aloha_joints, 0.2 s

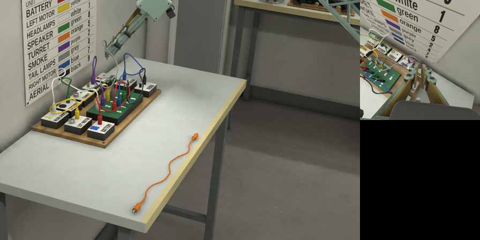R joints 33 60 54 40 53 -79, 1074 -477 919, 53 26 -80, 43 -90 -1, 10. Torso joints 25. Camera 310 1178 1577, 27 -86 -44, -94 -34 8
[0.580, 1.045, 0.943, 0.698, 0.924, -1.387, 0.06, 0.025]

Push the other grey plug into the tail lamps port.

[0.605, 1.075, 0.995, 0.893, 0.859, -1.574, 0.00, 0.025]
